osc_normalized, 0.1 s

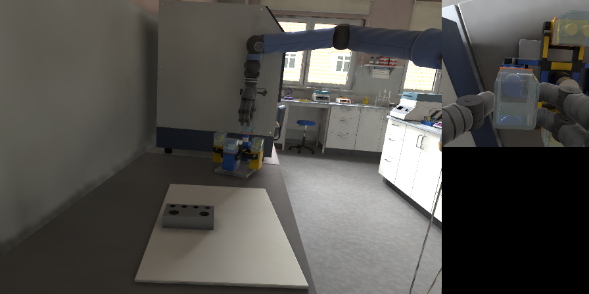R 714 -727 238, 0 1 -100, 45 89 1, 40, tips 0 -32 176, 15 31 177, -15 31 178. Base. Camera 934 781 463, -6 -97 -24, -100 5 7

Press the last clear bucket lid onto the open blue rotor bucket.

[0.000, -0.006, -0.004, -0.004, 0.001, -0.005, 0.66, 0.000, 0.000, 0.000, 0.000, 0.000, 0.000, 0.000, 0.000, 0.000, 0.000, 0.000, 0.000]
